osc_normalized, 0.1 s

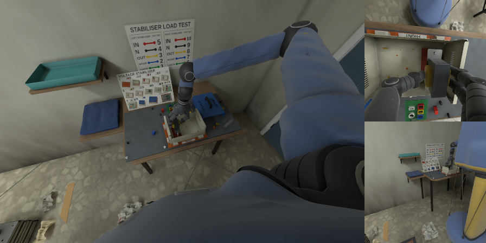R 612 -157 916, 0 14 -99, 0 99 14, 50, tips 0 -10 175, 15 63 180, -15 63 180. Base. Head -17 53. Camera 129 -29 1583, 58 -18 -80, -30 -96 0

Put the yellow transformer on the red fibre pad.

[0.000, 0.000, 0.000, 0.000, 0.000, 0.000, 0.54, 0.000, 0.000, 0.000, 0.000, 0.000, 0.000, 0.000, 0.000, 0.000, 0.000, 0.000, 0.000, 0.000, 0.000]
